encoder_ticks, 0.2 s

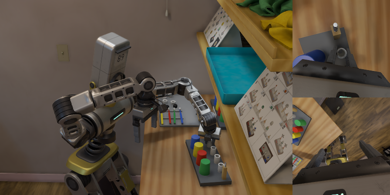R joints 153 33 -119 91 -40 101 -131, 366 -167 1230, 0 0 -100, 0 -100 0, 110. L joints 88 57 -99 98 -107 98 -39, 439 370 889, -7 40 -91, 99 16 0, 27. Torso joints 388. Base. Camera 936 -1092 1932, -47 76 -46, 85 52 -1
3789,2427,698,3086,1591,3201,563,110,3054,2696,916,3169,827,3166,1607,27,388,0,0,2048

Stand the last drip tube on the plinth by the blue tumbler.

3789,2426,698,3085,1591,3201,562,110,3053,2700,917,3171,827,3160,1607,42,387,0,0,2048
